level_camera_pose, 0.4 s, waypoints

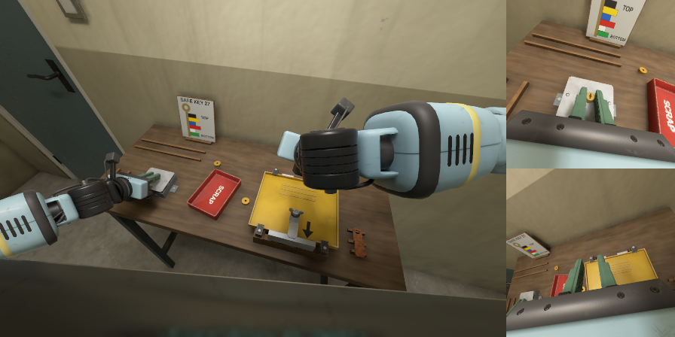R 109 320 338, 5 65 76, 95 19 -23, 26. L -330 516 418, 21 57 79, 96 0 -26, 15. Base. Camera 1421, 0 75 66, 100 0 0
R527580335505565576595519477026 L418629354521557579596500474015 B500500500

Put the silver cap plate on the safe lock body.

R527580334 L418631354521557579596500474000
